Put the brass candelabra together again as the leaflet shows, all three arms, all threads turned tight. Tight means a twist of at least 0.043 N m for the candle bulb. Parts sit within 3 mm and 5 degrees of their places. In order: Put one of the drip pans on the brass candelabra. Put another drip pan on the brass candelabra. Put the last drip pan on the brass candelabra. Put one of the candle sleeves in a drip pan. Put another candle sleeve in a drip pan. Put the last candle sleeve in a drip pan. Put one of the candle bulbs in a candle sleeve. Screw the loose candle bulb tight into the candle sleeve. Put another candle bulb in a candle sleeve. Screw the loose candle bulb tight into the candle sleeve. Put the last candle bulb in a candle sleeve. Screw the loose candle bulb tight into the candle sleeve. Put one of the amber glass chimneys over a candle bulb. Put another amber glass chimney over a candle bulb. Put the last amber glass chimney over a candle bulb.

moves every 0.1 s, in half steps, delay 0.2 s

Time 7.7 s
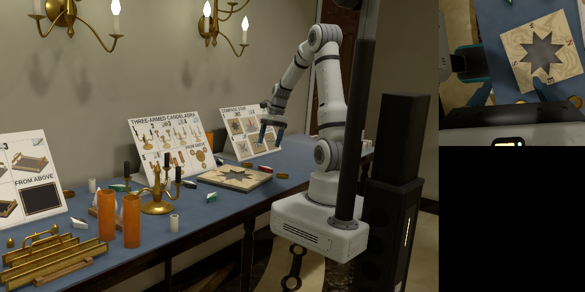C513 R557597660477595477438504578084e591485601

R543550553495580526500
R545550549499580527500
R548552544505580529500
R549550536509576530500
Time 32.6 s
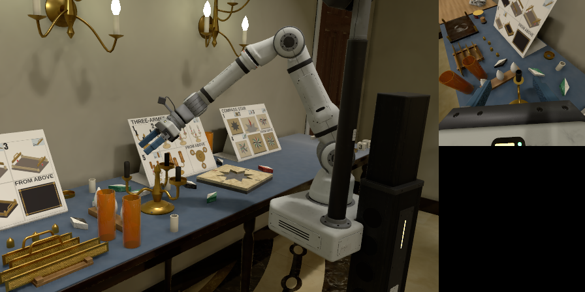C513 R440584571428564473464500593084e556491576

B497497394
R501500503 B497496387
B498494381
B499494376
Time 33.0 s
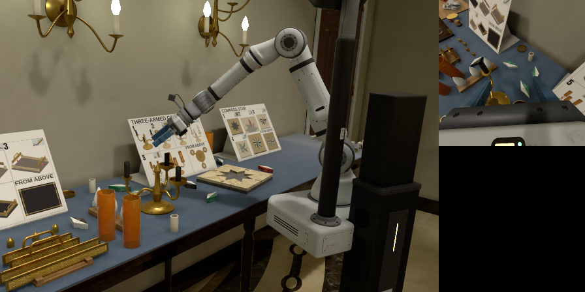C513 R445584601425564486481500598084e560491585

B498494370
B501490371
R506498508500502500500 B500492374
B497493370
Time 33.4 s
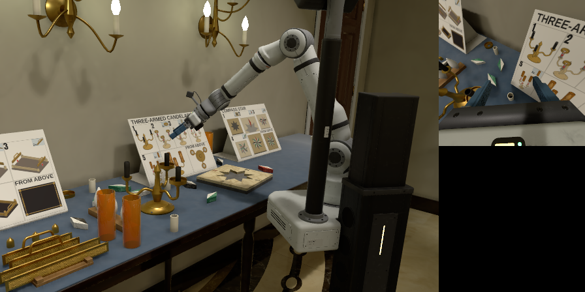C513 R459584637423564504505500600084e568491596

B500486382
B498487383
B495488379
B498482392
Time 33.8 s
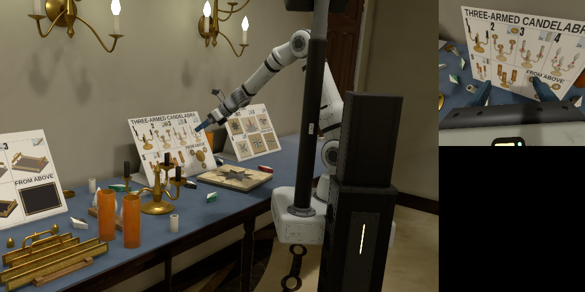C513 R485584675427564524531500595084e578490606

B497483400
R493502496 B496483398
B497478409
B495479412
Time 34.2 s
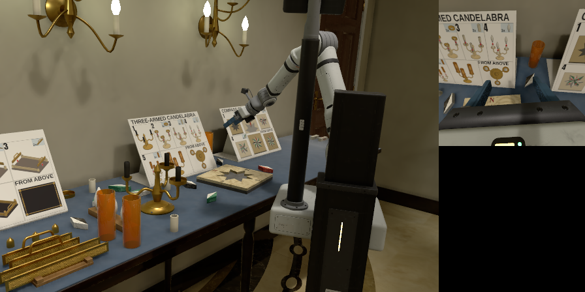C513 R519584704436564542555500583084e590490613

B493479411
B496474423
R509498503 B496475434
R492500499 B494476438
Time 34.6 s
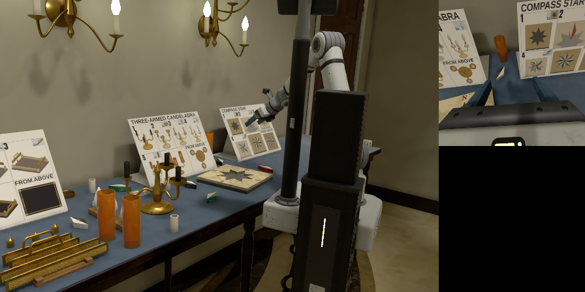C513 R545584719445564554570499572084e601490616

R492500497500498500500 B495473450
B495472457
B495472464
R494500498 B496472471
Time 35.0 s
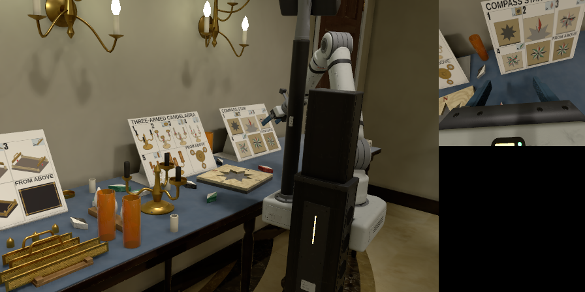C513 R566584726452564560577500563084e607491617

hold
R500500500
hold
R499498497
